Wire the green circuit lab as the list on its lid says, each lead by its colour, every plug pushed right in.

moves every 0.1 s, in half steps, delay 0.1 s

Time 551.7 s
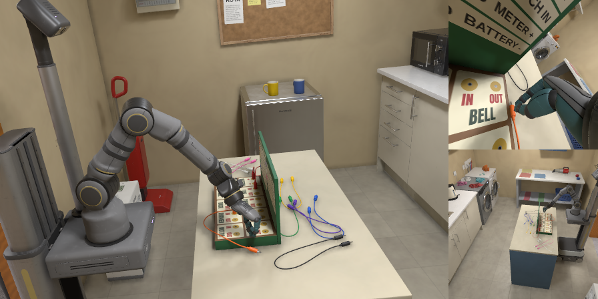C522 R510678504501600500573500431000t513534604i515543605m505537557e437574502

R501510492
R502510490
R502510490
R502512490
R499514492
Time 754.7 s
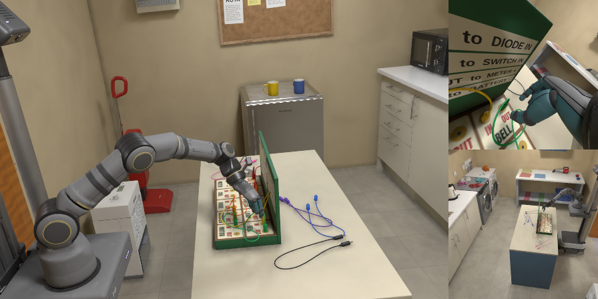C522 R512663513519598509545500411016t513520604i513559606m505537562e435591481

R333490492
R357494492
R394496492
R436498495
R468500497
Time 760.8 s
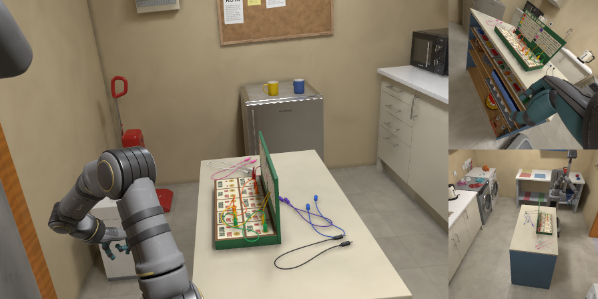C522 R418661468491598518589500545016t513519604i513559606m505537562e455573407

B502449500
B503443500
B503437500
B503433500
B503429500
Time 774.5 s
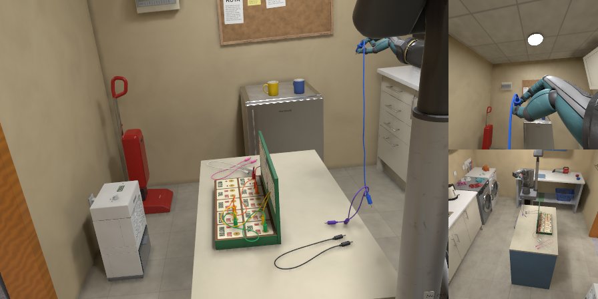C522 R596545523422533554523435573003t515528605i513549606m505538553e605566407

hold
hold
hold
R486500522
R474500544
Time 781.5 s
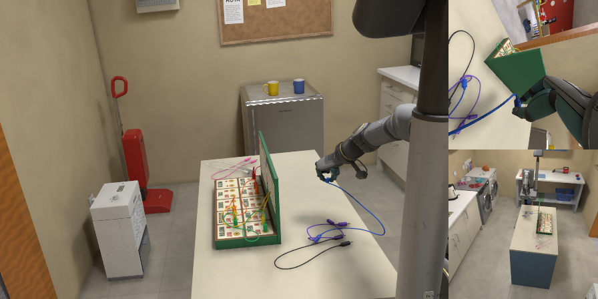C522 R570640513515587547405499531003t513528605i513549606m506538553e595568413

hold
hold
hold
R502482500
R502462500500502502500
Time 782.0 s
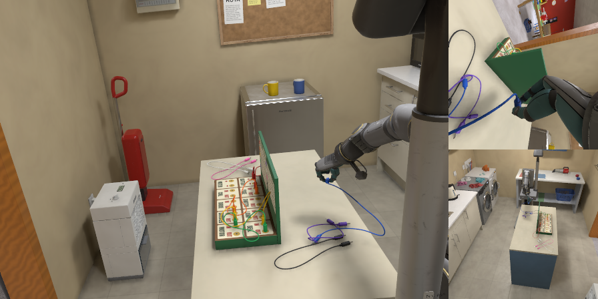C522 R570640513516587547405500532003t513528605i513549606m506538553e595568413

R505424505498504510500
R510392510499510520500
R519362518498516536500
R525348522498524548500
R530340527496528560500
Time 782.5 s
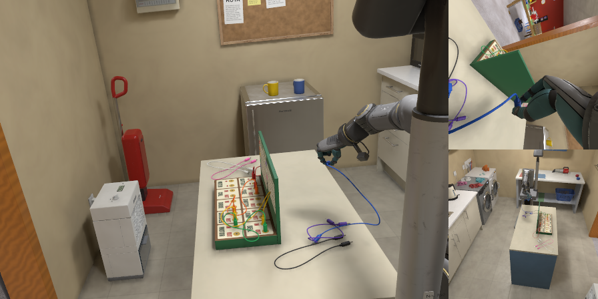C522 R571623514508588546408490537003t513528605i513549606m506538553e596566410

R529338529494532568500
R531338530495534574500t501510497i502490497
R531338530497538579500t501512496i502488496
R531338530496538581500t501513495i502487495
R531340530496540583500t501515495i502485495
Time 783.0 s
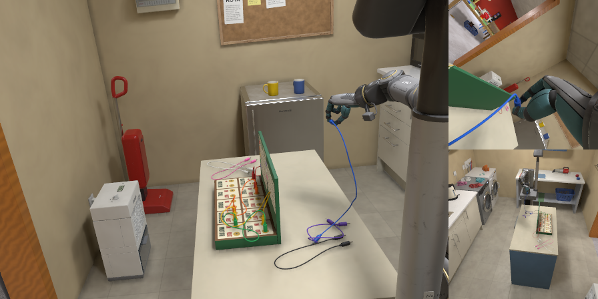C522 R575595519481587545428457554003t513528605i514548606m506538553e599566408

R531340530496540583500t501516494i503484494
R531342530496540581500t501517494i503483493
R532342528497536577500t502517494
R534348524496534572500
R559374510497530564500
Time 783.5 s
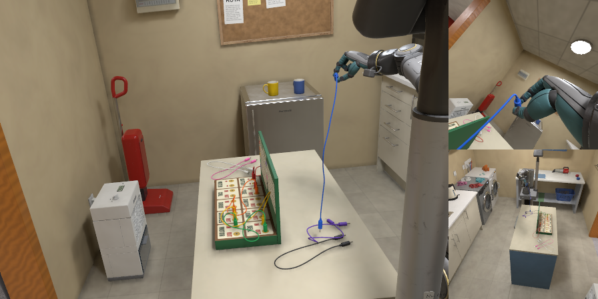C522 R580561525449568553480431570002t513528604i513548606m506538553e600566409

R582406494499526555500
R586444482499520540500
R574472480499514528500
R547490486t502514495i503486495
Rt501509497i501491497
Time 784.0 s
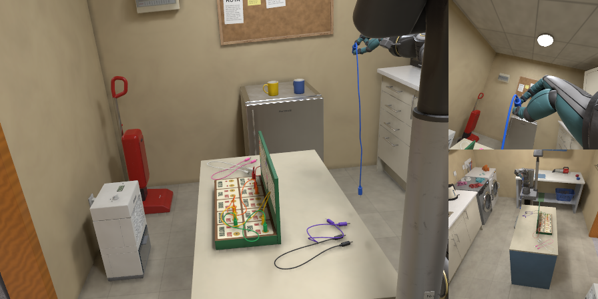C522 R593545524438551560512431571002t513528604i513548606m506538553e602565407

Rt501508498i500492498
Ri500492497
hold
Rm500500501
hold
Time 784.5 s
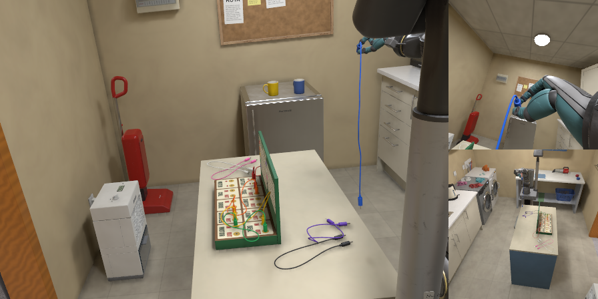C522 R595545523438550561514431571003t513528605i514548606m506538553e602565406

hold
hold
B500502500
B500507500
B499515500
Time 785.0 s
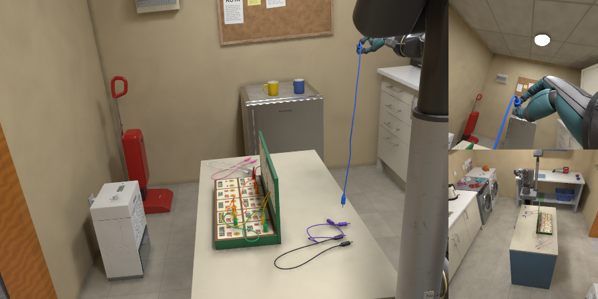C522 R595545523438550561514431571003t513528605i514548606m506538554e602565406

B499524500
B498533500
B498541500
Rt502509497 B498547500
B498554500
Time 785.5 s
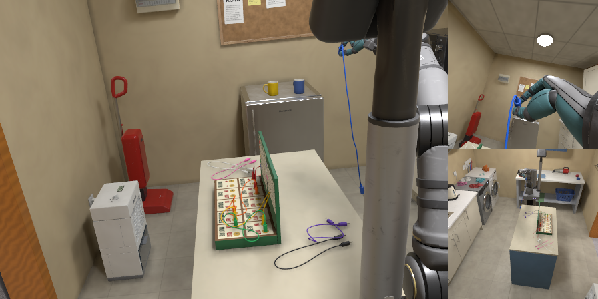C522 R580545522438550561514431571003t513528605i514548606m506538554e589565405

B497559500
B496565500
B496569500
B497572500
B497574500
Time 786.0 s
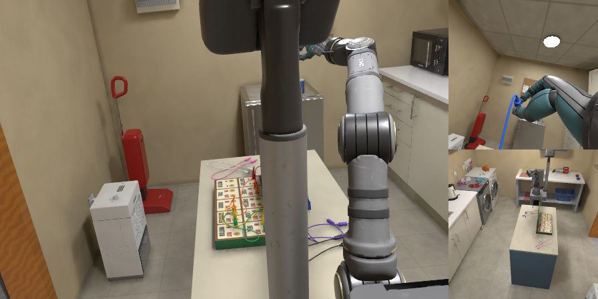C522 R551545520438550561514431571003t513528604i514549606m506538554e558565402

B496575500
B496576500
B496575501
B497573501
B497570500
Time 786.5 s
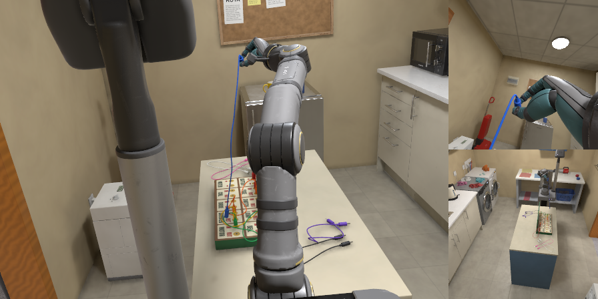C522 R509545517438550561514431571003t513528604i514549606m506538554e520565399

B497567500
B497563500
B497557500
B497551500
B498544500
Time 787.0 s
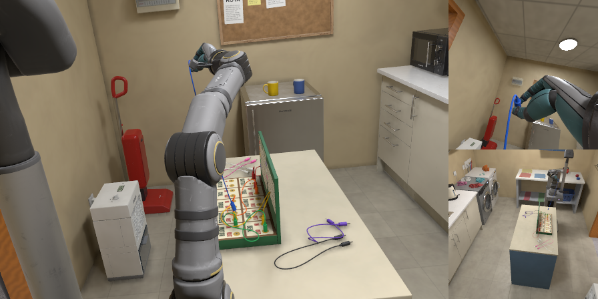C522 R476545514438550561514431571003t513528604i514549606m506538554e487565397

B498537500
B499528500
B499520500
B500512500
B500505499
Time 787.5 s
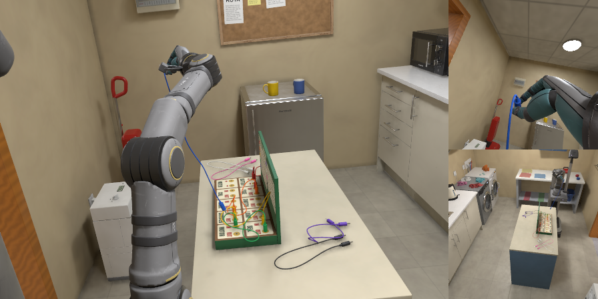C522 R461545513438550561514431571003t513528604i514549606m506538554e469565395

B500503495
B500506488
B500511481
B500516474
B500520467
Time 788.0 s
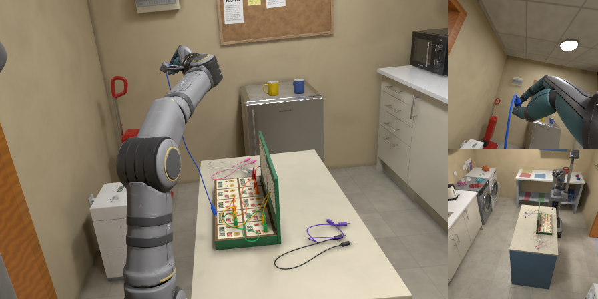C522 R463545513440550562516431571003t513528604i514549606m506538554e467565395

B501524459
B501528453
B502531447
B502534441
B502537435
